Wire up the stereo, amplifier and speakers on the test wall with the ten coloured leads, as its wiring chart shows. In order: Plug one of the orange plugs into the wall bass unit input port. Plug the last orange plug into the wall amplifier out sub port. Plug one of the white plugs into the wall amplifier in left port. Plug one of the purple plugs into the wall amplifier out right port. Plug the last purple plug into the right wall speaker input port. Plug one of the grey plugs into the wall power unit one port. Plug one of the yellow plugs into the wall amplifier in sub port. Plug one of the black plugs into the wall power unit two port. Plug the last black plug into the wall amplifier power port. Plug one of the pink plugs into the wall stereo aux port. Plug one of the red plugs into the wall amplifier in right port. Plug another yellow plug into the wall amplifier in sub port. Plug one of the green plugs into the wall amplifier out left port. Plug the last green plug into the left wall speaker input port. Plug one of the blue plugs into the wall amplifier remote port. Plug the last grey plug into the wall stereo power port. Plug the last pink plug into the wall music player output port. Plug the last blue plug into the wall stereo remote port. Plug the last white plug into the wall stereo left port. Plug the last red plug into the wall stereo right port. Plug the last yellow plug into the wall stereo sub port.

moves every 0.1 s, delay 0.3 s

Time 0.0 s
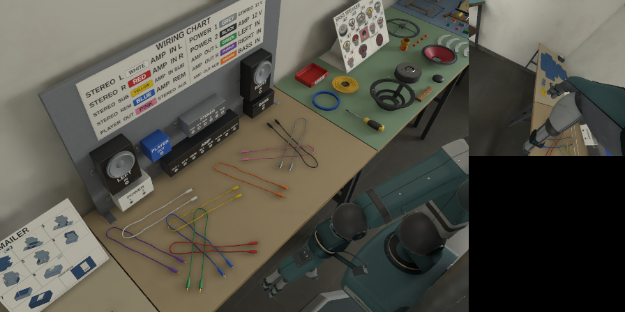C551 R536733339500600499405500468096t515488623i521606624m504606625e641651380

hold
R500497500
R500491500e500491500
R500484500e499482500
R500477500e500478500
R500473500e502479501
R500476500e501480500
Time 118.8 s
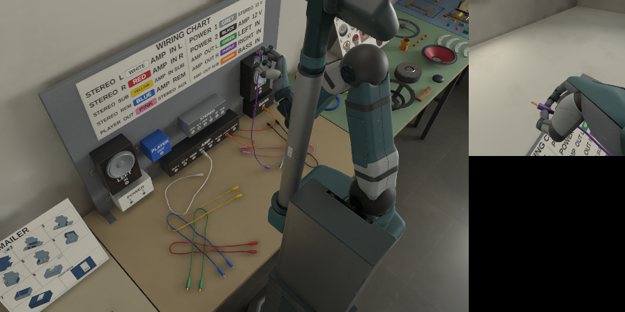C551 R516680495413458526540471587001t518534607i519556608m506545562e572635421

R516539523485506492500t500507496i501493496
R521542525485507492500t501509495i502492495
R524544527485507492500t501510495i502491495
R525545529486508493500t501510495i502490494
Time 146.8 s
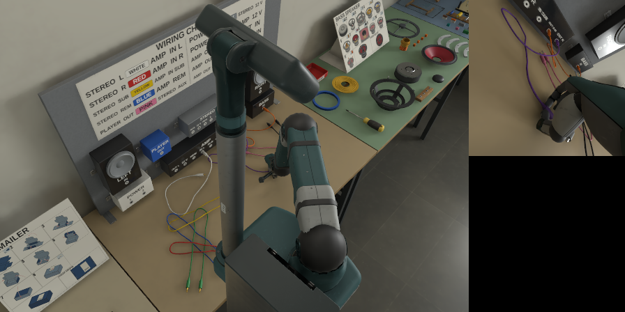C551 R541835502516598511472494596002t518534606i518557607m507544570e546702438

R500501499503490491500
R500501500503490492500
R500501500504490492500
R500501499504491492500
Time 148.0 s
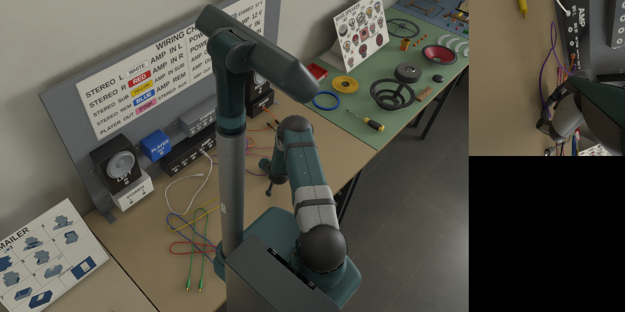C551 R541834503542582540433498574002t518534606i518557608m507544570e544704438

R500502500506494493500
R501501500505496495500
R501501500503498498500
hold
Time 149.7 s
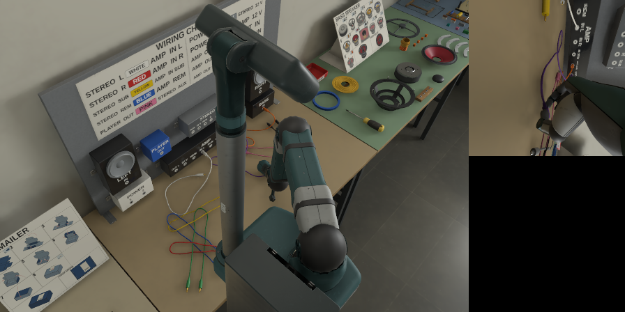C551 R541830504546569555424500564001t518534606i519557608m507544565e543705438

R501488500
R500493500
R500496501
hold
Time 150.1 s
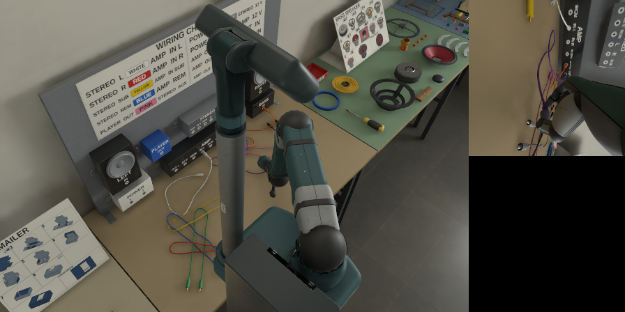C551 R541823504546569555424500565002t518534606i519557608m507545563e543698437

hold
hold
B505500500
B515500500
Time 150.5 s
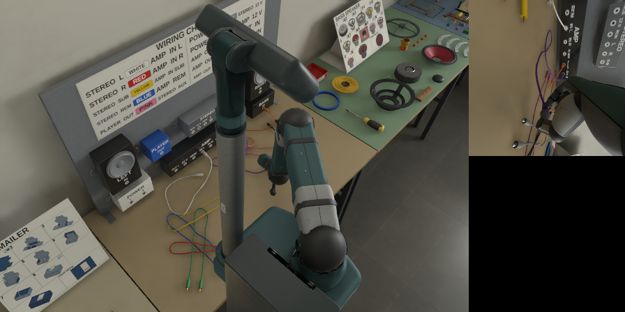C551 R541821504546570555424500565002t518534606i519556608m507545563e543696437

B528500499
B540500498
B550500497
B557500497
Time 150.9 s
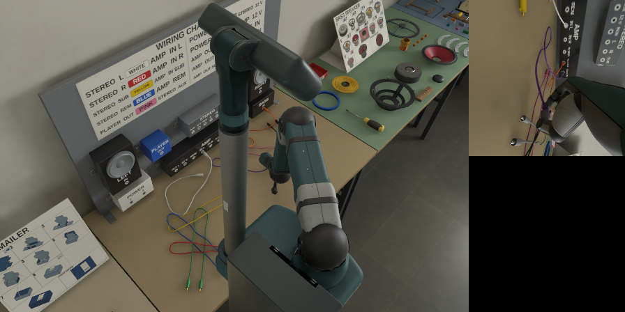C551 R544821507547569555424500564002t518534606i519556608m507545563e545696439

B561500497
B562500497
B561500498
B558500498
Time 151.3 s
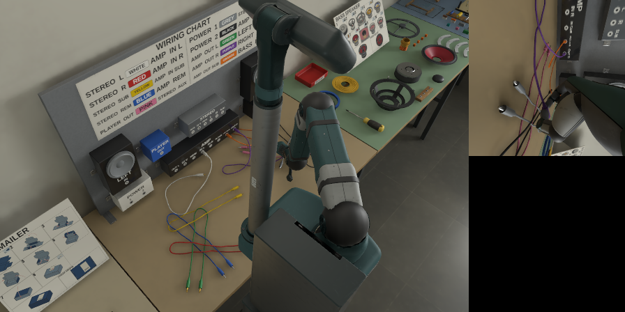C551 R561821523547569555424500565002t518534606i519556608m507545563e560696454

R500500499 B551500498
B542500498
B531500499
B519500499
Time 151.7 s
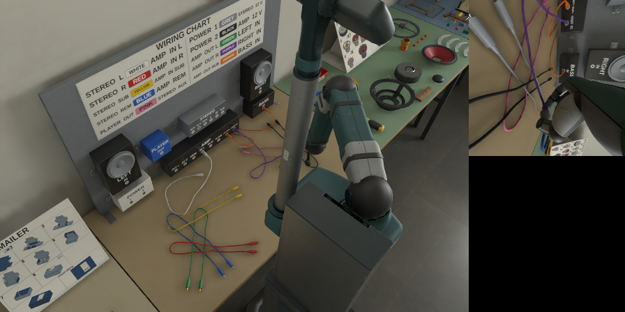C551 R581821542547570554424500565002t518534606i519556608m507545563e579696472

hold
hold
hold
hold
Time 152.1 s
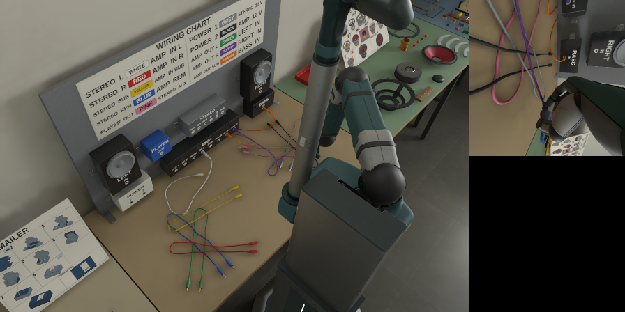C551 R590822550547570554425500566002t518534606i519556608m507545563e590696482

hold
hold
hold
hold
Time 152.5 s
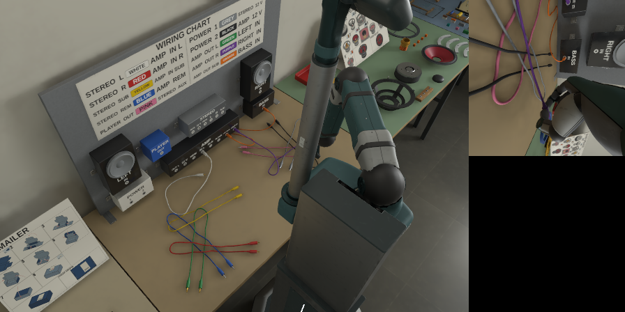C551 R589821549547570554425500566001t518534606i519556608m507545563e590696482

hold
hold
R496495500499497496500
R491491501497493492500
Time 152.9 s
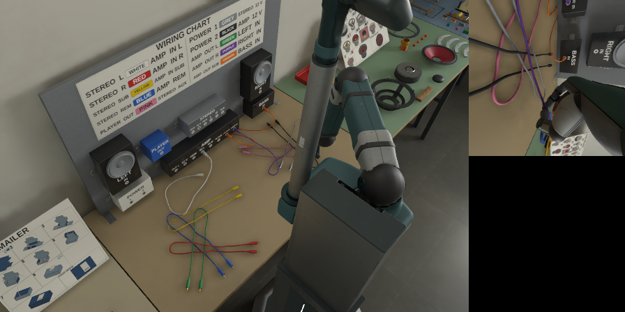C551 R589821549547570554425500566001t518534606i519556608m507545563e590696482

R488488502496490489500
R486485503496488487500
R483482503496485485500
R481480503495483483500
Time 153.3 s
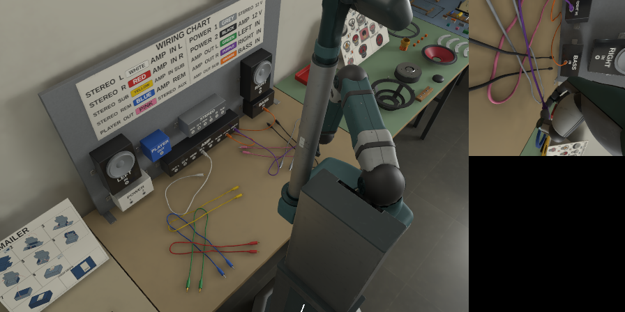C551 R587819550549567556420508560001t519535606i519556608m507545563e589694482

R480478503494481482500
R480478504495480482500t501506497
R479477504495479482500t501507496i501494497
R480477504495479482500t501508496i501493496
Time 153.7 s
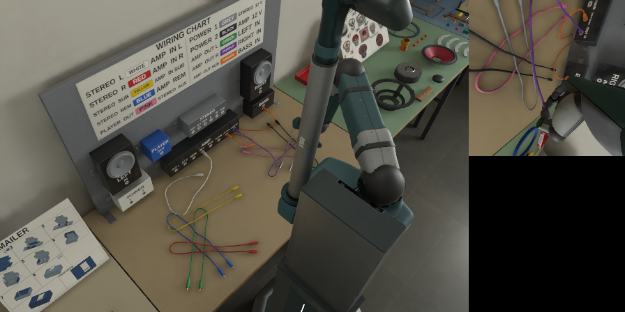C551 R579810552550559563413532538001t519535606i519556608m507545563e585686479

R480477503495479483500t501510495i501492495
R480477503495479484500t501511494i502491494
R480477504495478484500t501512493i502490494
R481476505495478484500
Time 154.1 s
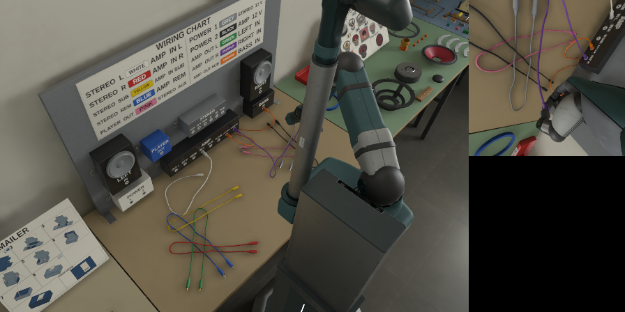C551 R570800554543551574418557507001t519535606i518556608m507545563e580677475

R481476504495477485500
R480478505496477486500
R478483509496479488500
R476491513496482490500
